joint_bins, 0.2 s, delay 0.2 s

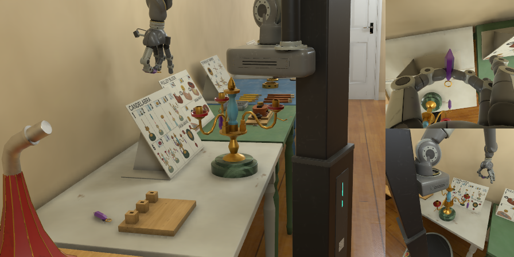R joints 18 33 13 103 -19 39 72, 653 -71 1142, 20 1 -98, 13 -99 2, 10, tips 0 -20 158, 30 95 177, 0 14 160, -30 95 177. Torso joints 975. Base. Camera -650 1434 1374, 58 -78 -24, -81 -58 -5

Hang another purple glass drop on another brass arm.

146 119 153 155 130 121 75 0 128 128 128 128 128 128 128 128 128 128 128 128 128 128 128 128
